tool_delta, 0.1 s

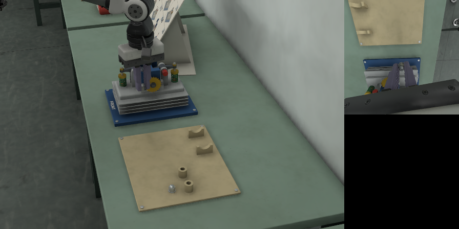R -85 699 1213, 0 100 -1, -90 0 -43, 13. Base. Camera 1695, 0 55 84, 100 1 0

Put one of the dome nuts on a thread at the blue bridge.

R453481483501499475487
